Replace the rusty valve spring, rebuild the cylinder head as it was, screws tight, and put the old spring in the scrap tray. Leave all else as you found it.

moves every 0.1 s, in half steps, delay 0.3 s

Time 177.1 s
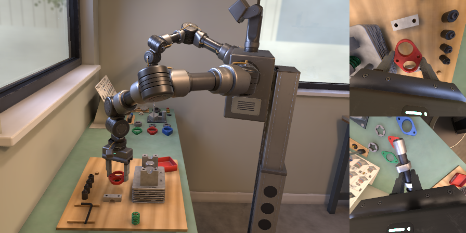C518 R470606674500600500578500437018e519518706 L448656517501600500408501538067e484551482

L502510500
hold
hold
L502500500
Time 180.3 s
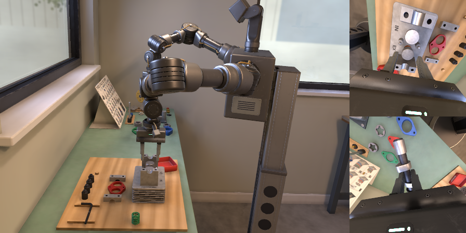C518 R470606674500600500578500437018e519518706 L480636524500600500400500495050e493541471

hold
hold
hold
L502506500
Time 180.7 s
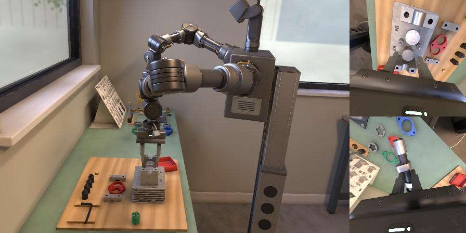C518 R470606674500600500578500437018e519518706 L480636524500600500400500495050e493542471

L502512500
L502520500
L500520498
L500520498
L502514498
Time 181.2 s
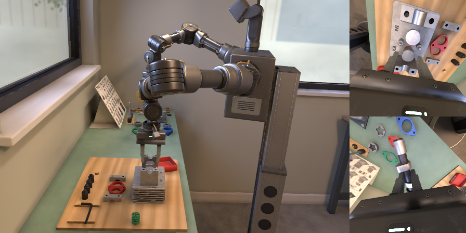C518 R470606674500600500578500437018e519518706 L480638524500600500400500495050e493542471

L502510500
L502504500
hold
hold
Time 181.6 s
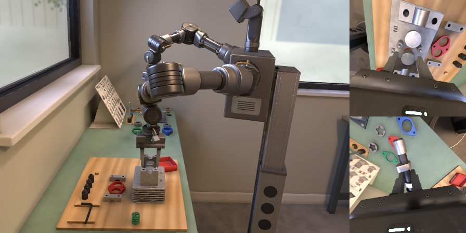C518 R470606674500600500578500437018e519518706 L480642524500600500400500495050e492545472

hold
L500500500500500500473
hold
hold
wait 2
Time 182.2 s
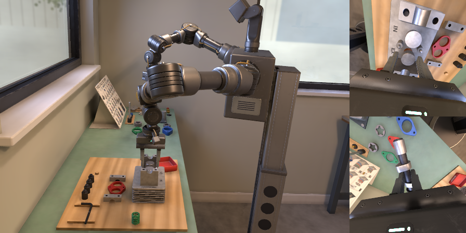C518 R470606674500600500578500437018e519518706 L480642524500600500400500495050e492545472

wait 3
L502492500
L502484498
L502474500
L500466496
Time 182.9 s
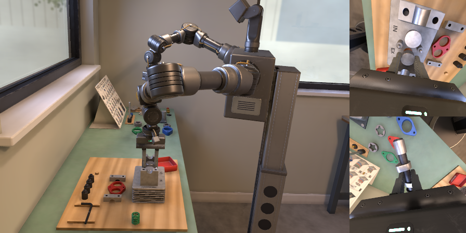C518 R470606674500600500578500437018e519518706 L480642524500600500400500495035e492545472

L493450486
L478438469
L452450435e541474461
L432478405e545490455
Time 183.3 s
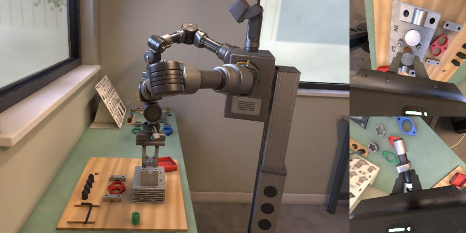C518 R470606674500600500578500437018e519518706 L480638524500600500400500495035e493543471

L421512389e537512462
L421536391e524522473
L430568403e502532494
L439594416e490540505
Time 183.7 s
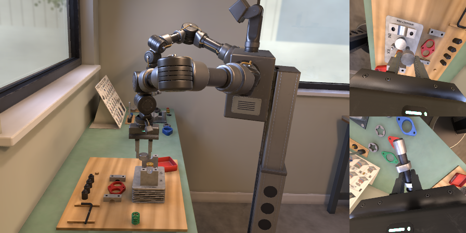C518 R470606674500600500578500437018e519518706 L472629514501600500400501495035e500539464

L447608426e481554511
Re502496502 L452610435e479562517
L467598454
L484584473
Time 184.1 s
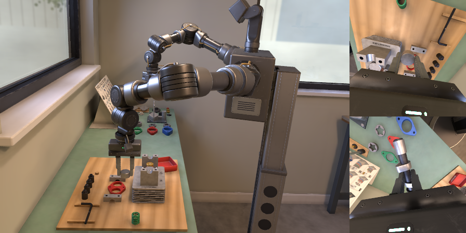C518 R470606673500600500578500437018e519518706 L458641494501600501400501495035e502544462

L495556492
L500534498
L502518502
L502512502
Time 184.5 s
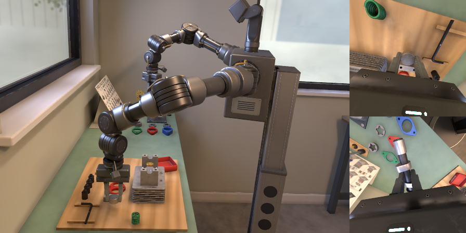C518 R470606673500600500578500437018e519518706 L451660485501600500400501495035e497555466

hold
hold
hold
hold
